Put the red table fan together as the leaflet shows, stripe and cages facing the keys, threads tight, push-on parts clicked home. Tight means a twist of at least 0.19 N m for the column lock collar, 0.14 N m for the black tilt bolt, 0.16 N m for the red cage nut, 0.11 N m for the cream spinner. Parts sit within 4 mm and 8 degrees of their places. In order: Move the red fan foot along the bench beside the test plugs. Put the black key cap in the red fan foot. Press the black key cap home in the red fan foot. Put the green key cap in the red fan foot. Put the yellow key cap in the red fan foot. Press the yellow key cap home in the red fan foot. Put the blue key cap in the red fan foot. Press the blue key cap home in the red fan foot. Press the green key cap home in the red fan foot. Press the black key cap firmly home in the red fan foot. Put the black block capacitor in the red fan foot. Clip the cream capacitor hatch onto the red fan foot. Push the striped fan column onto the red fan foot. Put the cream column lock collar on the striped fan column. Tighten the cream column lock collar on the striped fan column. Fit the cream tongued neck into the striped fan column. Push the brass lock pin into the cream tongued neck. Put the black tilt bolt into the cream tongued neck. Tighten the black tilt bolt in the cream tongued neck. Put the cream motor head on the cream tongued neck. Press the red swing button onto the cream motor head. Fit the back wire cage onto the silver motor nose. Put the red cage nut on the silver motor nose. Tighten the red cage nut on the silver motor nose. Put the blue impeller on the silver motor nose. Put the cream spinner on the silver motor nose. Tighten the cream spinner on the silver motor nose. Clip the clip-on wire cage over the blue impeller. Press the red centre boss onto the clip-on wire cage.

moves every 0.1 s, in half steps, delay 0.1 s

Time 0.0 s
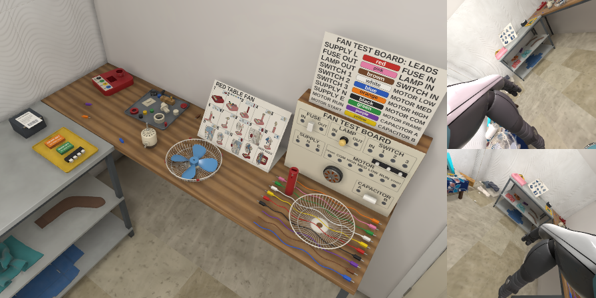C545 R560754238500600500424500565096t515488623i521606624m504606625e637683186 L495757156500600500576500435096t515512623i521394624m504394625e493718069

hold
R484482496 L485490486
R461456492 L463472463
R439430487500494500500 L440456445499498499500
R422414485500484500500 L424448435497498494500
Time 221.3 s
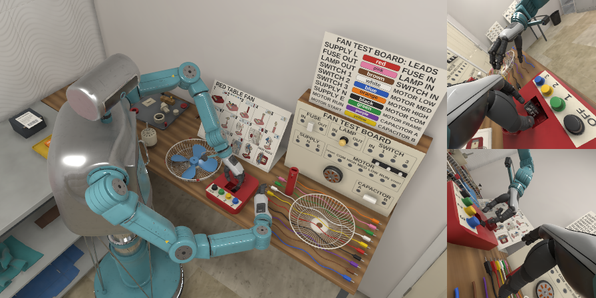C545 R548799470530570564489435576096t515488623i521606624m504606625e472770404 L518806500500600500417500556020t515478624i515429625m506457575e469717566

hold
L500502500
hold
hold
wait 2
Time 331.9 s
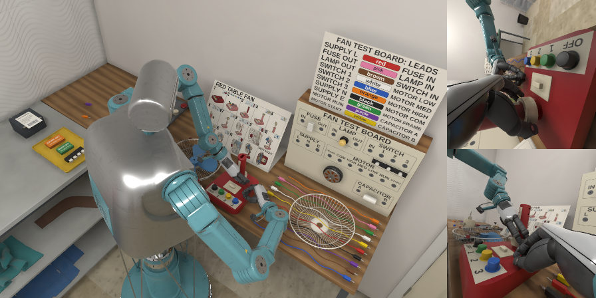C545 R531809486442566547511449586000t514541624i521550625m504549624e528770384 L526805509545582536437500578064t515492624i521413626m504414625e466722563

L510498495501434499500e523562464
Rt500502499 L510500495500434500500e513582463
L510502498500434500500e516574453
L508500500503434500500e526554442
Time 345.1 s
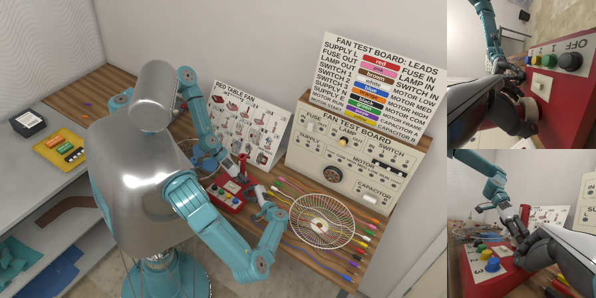C545 R531809486442566547511449586000t515541624i522550625m504549624e528769384 L526805509543582538434500575063t515492625i522414626m504414626e466724562

L511498494501426499500e526572454
L511500497501426499500e516592450
L510502498500424500500e520580440
L511500500500426500500
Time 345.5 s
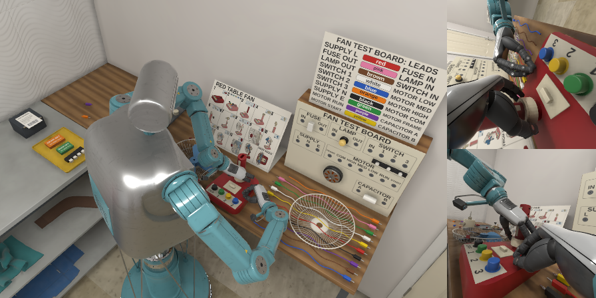C545 R531809486442566547511449586000t515541624i522550625m504549624e528770384 L526805509517582555404500529063t515492625i522414626m504414626e471740551

Ri499497499 L510498498501438499500
L508500500503452500500t500497500i499501500m500503500
L504500501503474500500t500495500i499503500m500505500
L501500501501492499500m500505500
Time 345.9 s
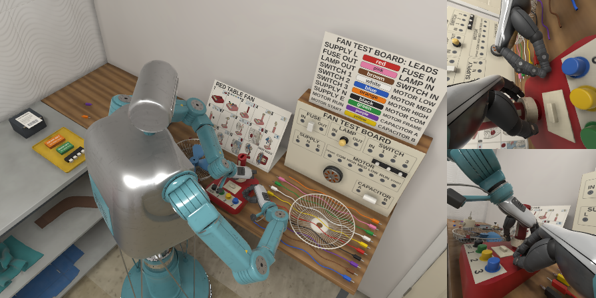C545 R531809486442566547511449586000t515541624i521550625m504550624e528770384 L527805508492582557401500487061t515491625i521414626m504415626e475746541

L501500501t500496500i500503500m500506500
L503500500500500500500t500501500i500503500m500506500
Li500503500m500506500
Li500504500m500501500
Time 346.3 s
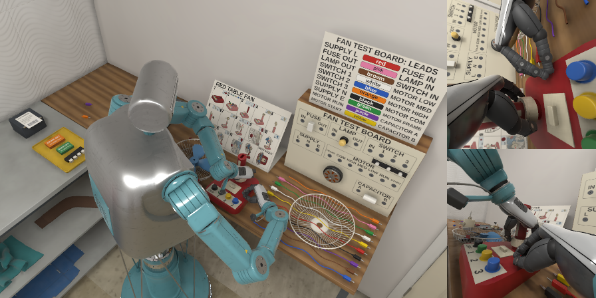C545 R531809486442566547511449586000t515541624i521550625m504549624e528770384 L527805509492582557401500485054t515489625i521418626m504422626e475746541

Li500505499m500500499
Li500506500
Li500501500m500501500
Lt500495500i500503500m500503500
Lt500491499i500505499m500504499
L499502501500504500500t500489499i500507499m500505499
L497502500500520500500i500507499
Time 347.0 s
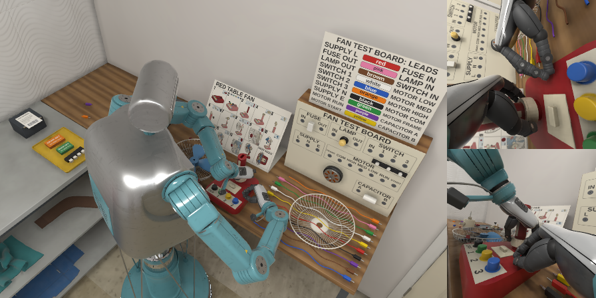C545 R531809486442566547511449586000t515541624i521550625m504549624e528770384 L527805509492582557401500486050t515488624i521423626m504423626e475746541

L494500500500538500500t501489499i500508499m501506499
L493500502500556500500e478468556
L492502503500568500500t500489499
L492502503499574501500
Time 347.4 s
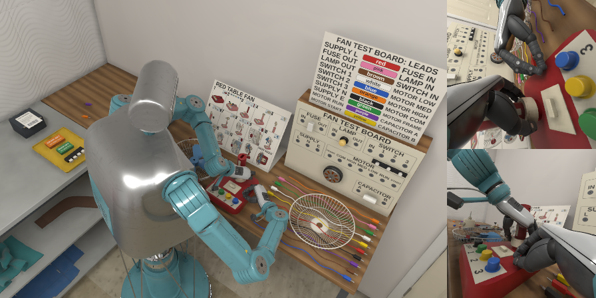C545 R531809486442566547511449586000t515541624i521550625m504550624e528769384 L527805508511581557402501518050t516488624i521423626m504423626e470740552

L490502505499576501500e459450568
L492502506500578500500e459446563
L492502509500576500500e458446554
Ri500498499 L493502510499576501500
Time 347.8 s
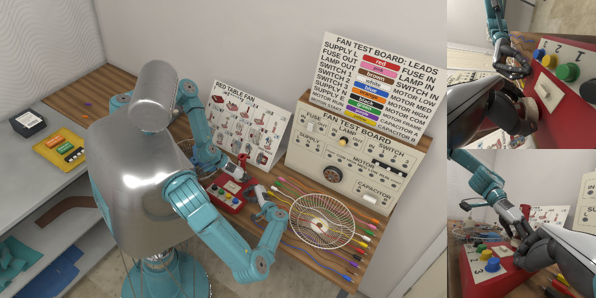C545 R531809486442566547511449585000t515541624i521550625m504550624e528769384 L526805508540581542427500568050t516488624i521424626m504423626e462729565

L495502512499576501500
L498502511500576500500
L499502513501576501500
L501502514501576501500
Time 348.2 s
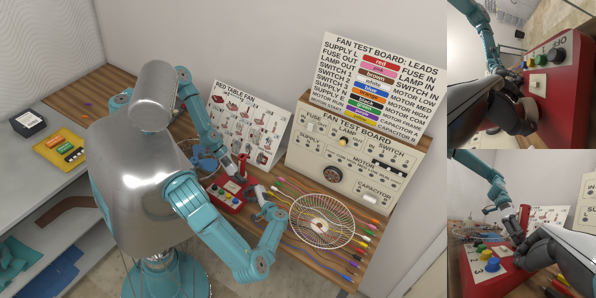C545 R531809486442566547511449586000t515541624i521551625m504550624e528769384 L525805509557581514475500597050t516488624i521424626m504423626e458719569

L503502514499576501500
L503502514500576500500
L506500514501576501500e534512472
L509500511501576501500e537532466
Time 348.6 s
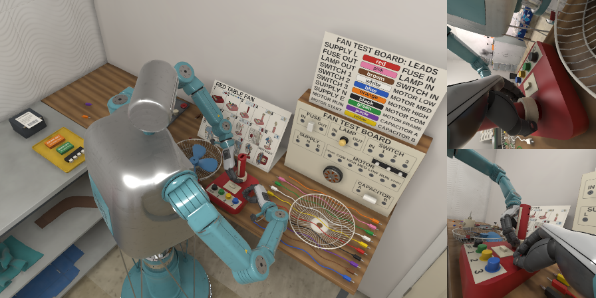C545 R531809486442566547511449586000t515541624i521551625m504550624e528769384 L525805510555581481532501595050t515488624i521423626m504423626e464717565

L509502511501574501500e538544459
L510502509501562499500e534544458
L509500508501548499500e527540462
L506500505500526500500e517524475
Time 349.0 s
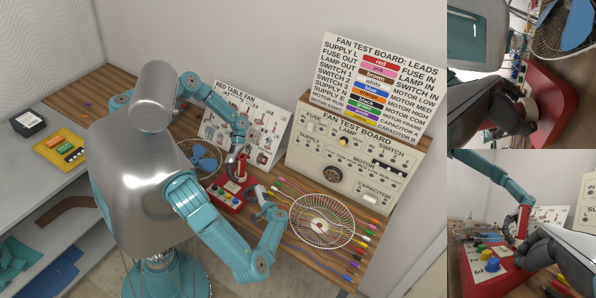C545 R531809486442566547511449586000t515541624i521551625m504550624e528769384 L525805510539581457574501568050t516488624i521423626m504423626e471726557

Ri500497499 L506502503500508500500e507510490
hold
hold
Lt500492500i500506499m500504499
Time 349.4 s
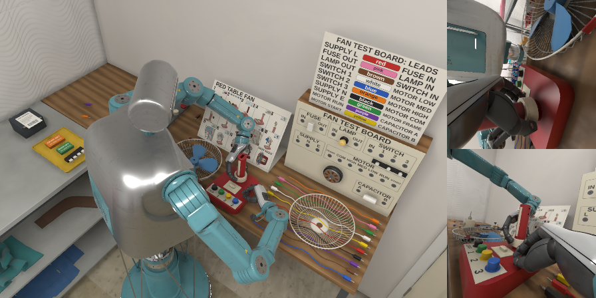C545 R531809486442566547511449586000t515541624i522550625m504550624e528769384 L525805511535581454579501562051t516488624i521422626m504422626e471728556

Lt500497500i500502500m500502500
Lt500501500i500499500m500499500
Lt500501500i500499500m500499500
Lt500502500i500499500m500498500
Lt500503500i500498500m500498500
Lt500506500i500493500m500493500
Lt500503500i500492500m500493499
Lt500501500i500495500m500496499
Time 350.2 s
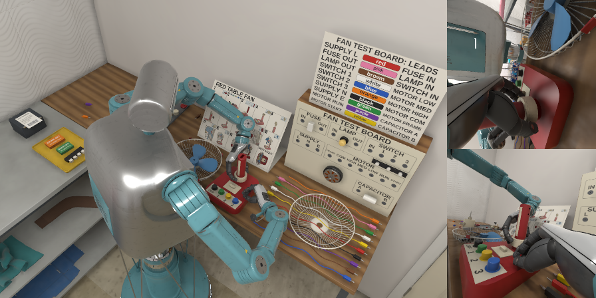C545 R531809486442566547511449586000t515541624i522550625m504550624e528769384 L526805511536581454578500562062t516493624i522416626m504416626e471728556

L500500500t500499500i500499500
Rt501503499 L500500500500498500500
L499500499501482501500i500501500e478502524
L497500497501462501500
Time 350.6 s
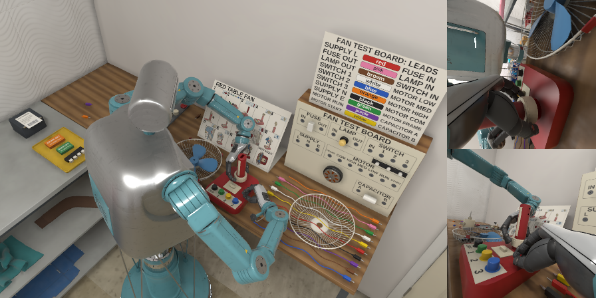C545 R531809486442566547511449586000t515541624i522550625m504550624e528769384 L526805511537582455577500564064t515493624i522413626m504414625e470728558

L496500496500442500500
L495500493499430499500
L495500490499426499500
L497498492500424500500
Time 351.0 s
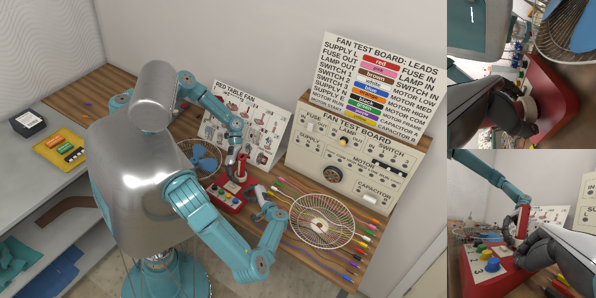C545 R531809486442566547511449586000t515541624i522550625m504549624e528769384 L525806510552582476542500591064t515493624i522414626m504414625e459724568

L500498492500424500500
L501500490499424499500
L504500490499424499500e526468480
L505500491500424500500
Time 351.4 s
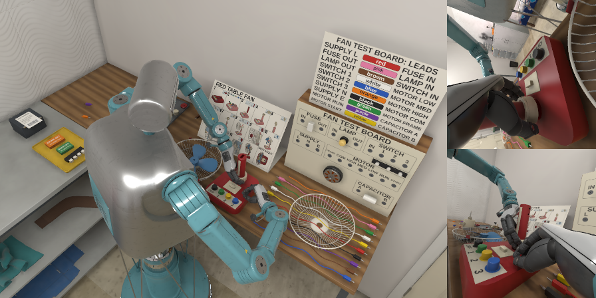C545 R531809486442566547511449586000t515541624i522550625m504549624e528769384 L525805509557582507486501599064t515493624i522414626m504414625e461716567

L505500494501424499500e527516476
L505500494501424499500e516554482
L507502495501424501500e520562475
L508500494500426500500
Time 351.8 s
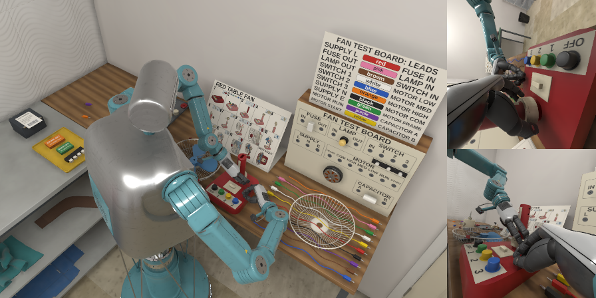C545 R531809486442566547511449586000t515541624i522550625m504549624e528769384 L526805509544582537435500576064t515493624i522414626m504414625e466723562

L511498494501424499500e522578458
L511500497501424499500e516596450
L510502498501424499500
L511500500501426499500
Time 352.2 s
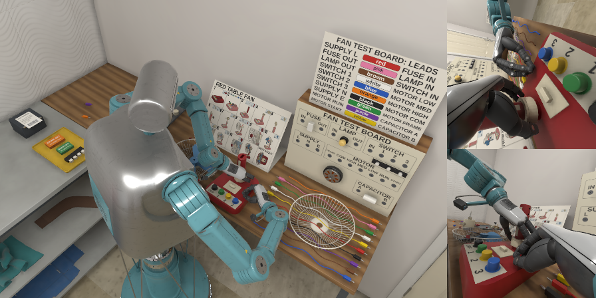C545 R531809486442566547511449586000t515541624i522550625m504549624e528770384 L526806509517582554405500530064t515493624i522414626m504414625e471740552

L513498498501436499500
L508500500501450499500t500497500i500502500m500503500
L506500500501472499500t500495500i500504500m500505500
Lm500505500
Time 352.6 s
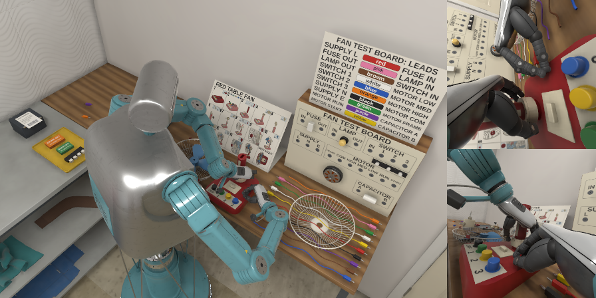C545 R531809486442566547511449586000t515541624i522550625m504550624e528770384 L527805508493582557401500487061t516491624i522415626m504415625e475746541

L501500501t500496500i500504500m500505500
L501500501500500500500t499501500i500505500m500505500
Li500505500m500505500
Li500505500m499500500
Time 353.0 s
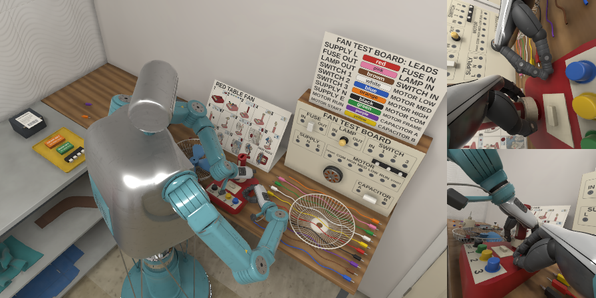C545 R531809486442566547511449586000t515541624i522550625m504550624e528770384 L527805509492582557401500485053t516489625i522421626m504421625e475746541

Li500506500m500499500
Lt500498500i500502500m500501500
Lt500494500i499504499m500503500
Lt500490499i499506498m500504499
Lt500489499i499507499m500504499
L500500500500504500500t500489499i500508499m500505499
L497500500500520500500e497486519
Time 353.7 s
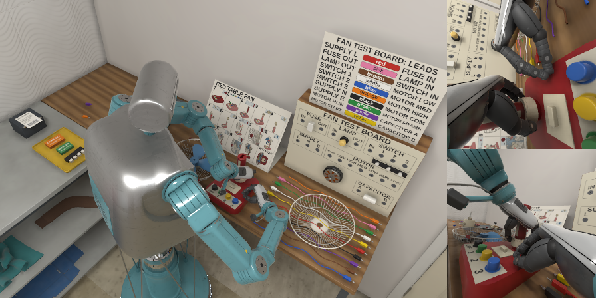C545 R531809486442566547511449586000t515541624i522550625m504550624e528770384 L527805509493582557401500487050t515488624i521424625m504423625e475746541

L494500500500538500500
L493500502500556500500
L493500502500570500500e469460566
L492500503500576500500
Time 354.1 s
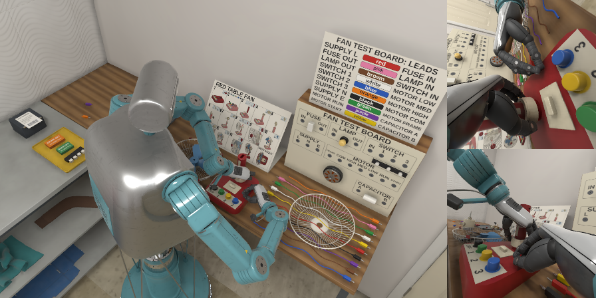C545 R531809486442566547511449586000t515541624i522550625m504550624e528769384 L527805508515581556403501525050t515488624i521424625m504423625e471740552

L492502506500576500500
L492502506499576501500e459448563
L492500509499576501500e461444554
L493500510500576500500e464448543
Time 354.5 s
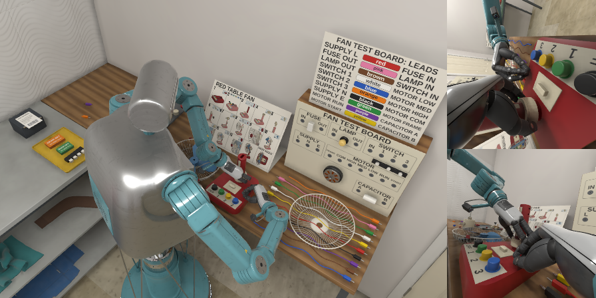C545 R531809486442566547511449585000t515541624i522550625m504550624e528770384 L526805509543582539432500573050t515488624i521424625m503423625e462729565

L496502510500576500500
L498502511499576501500
L499500513499578501500
L501500514501578501500
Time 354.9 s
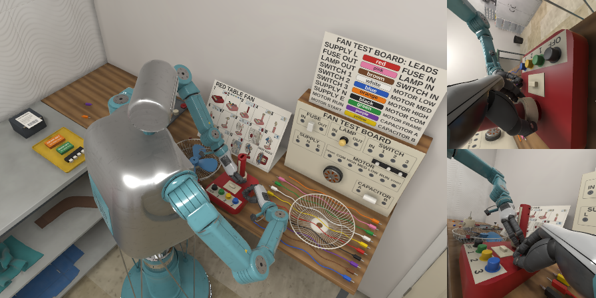C545 R531809486442566547511449586000t515541624i522550625m504550624e528769384 L525805509557582509482501598050t515488624i521424625m503423625e458719569

L502500513501576501500
L505502513500576500500
L506502514500576500500
L508500512500576500500e537530466
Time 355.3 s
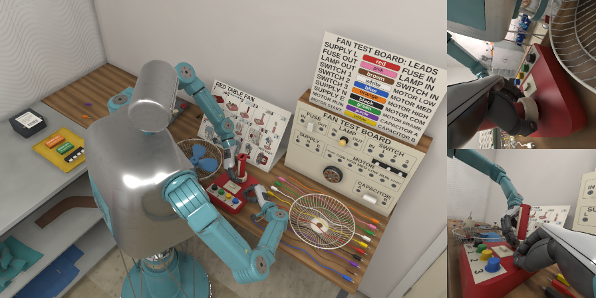C545 R531809486442566547511449586000t515541624i522550625m504550624e528769384 L525805510553582477538501592050t515488624i521424625m503423625e464717565

L509500511501572499500e537546463
L507500510500556497500e527542468
L507502507500538497500e515532475
L506502505500518497500e509518487
